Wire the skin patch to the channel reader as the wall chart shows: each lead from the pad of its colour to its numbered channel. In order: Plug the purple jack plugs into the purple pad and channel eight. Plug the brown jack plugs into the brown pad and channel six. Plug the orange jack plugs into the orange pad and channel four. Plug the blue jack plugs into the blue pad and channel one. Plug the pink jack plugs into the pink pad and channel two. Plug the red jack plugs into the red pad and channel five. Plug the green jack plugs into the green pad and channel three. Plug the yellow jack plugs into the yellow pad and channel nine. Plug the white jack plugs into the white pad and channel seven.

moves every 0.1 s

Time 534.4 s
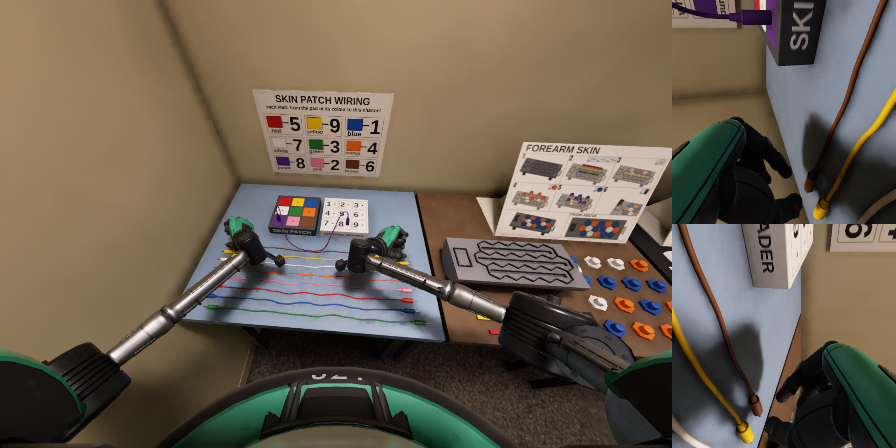C550 R551646344577564498507495600007t515531624i516563625m506543574r490540566l479539559e578591272 L419647353424564509492505400008t515469624i516437625m506456574r490460566l479461559e413595254 E500549

R499514500 L501513501
R500513501 L500513500
R500510500 L500510500
R500506500 L500506500
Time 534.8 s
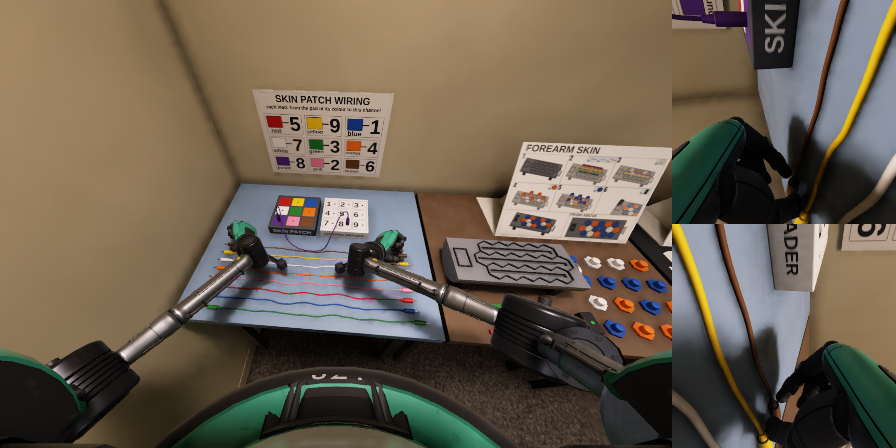C550 R550652344576565497508495600007t515531624i516563625m506543574r490540566l479539559e576592271 L419652354424564509492505400008t514469624i516437625m506456574r490460566l479461559e415596254 E500549

R500503499 Lt501500500
hold
Rt502498501 L500502500t502495499i500505499m500500499r500500499
Lt503491498i501509498m500500497r500500497l500500497
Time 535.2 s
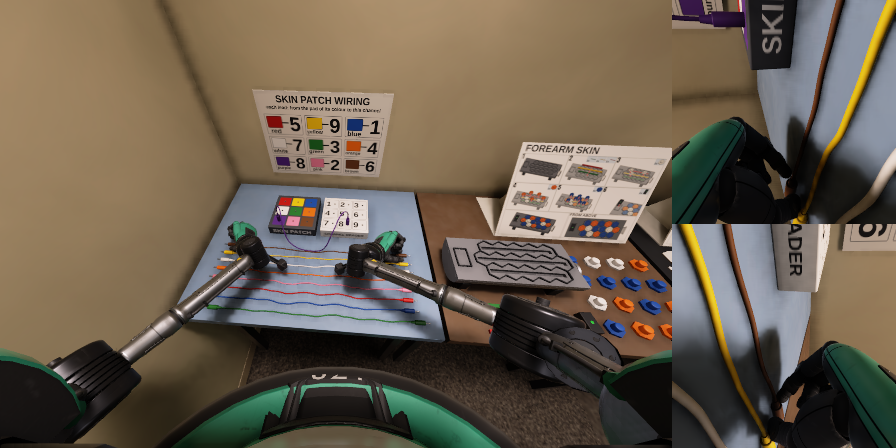C550 R550653344576565498508495600007t513532624i515563625m506543574r490540566l479539559e575592272 L419653354424564509492505400007t513469624i515437625m506456574r490460566l479461559e415596255 E500549

Rt502501501i500498500 Lt503488497i502511497l501500497
R501502500t502504500i500495500 Li502510497m500500497r500500497
Rt502505500 Lt502492498i502510497m500500497r500500497l501499498
Rt502506500i501494500 Lm500500497r500500497l500500498
